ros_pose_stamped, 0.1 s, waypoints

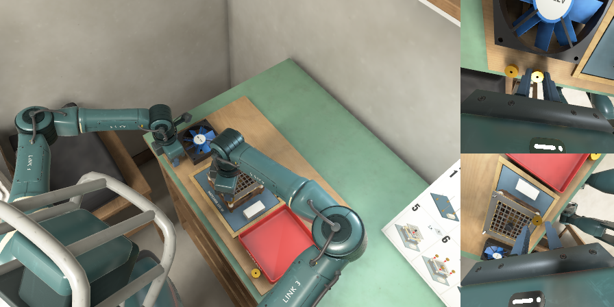R 426 -11 951, -1 0 -100, -95 -32 0, 32. L 482 233 830, 1 -1 -100, -42 -91 0, 23. Base. Camera 39 -272 1854, 45 30 -84, 51 -86 -3
right_pose: {position: {x: 0.4261, y: -0.0113, z: 0.9505}, orientation: {x: 0.811, y: -0.584, z: -0.003, w: 0.000}}
right_gripper: {position: 0.0316}
left_pose: {position: {x: 0.4819, y: 0.2330, z: 0.8304}, orientation: {x: 0.977, y: -0.214, z: 0.003, w: 0.003}}
left_gripper: {position: 0.0226}
base: {forward: 0.0000, left: 0.0000, turn_left: 0.000}

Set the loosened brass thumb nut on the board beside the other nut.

right_pose: {position: {x: 0.4261, y: -0.0113, z: 0.9425}, orientation: {x: 0.792, y: -0.611, z: -0.003, w: 0.000}}
left_pose: {position: {x: 0.4815, y: 0.2330, z: 0.8296}, orientation: {x: 0.978, y: -0.208, z: 0.004, w: 0.003}}
left_gripper: {position: 0.0327}
base: {forward: 0.0001, left: 0.0000, turn_left: 0.000}
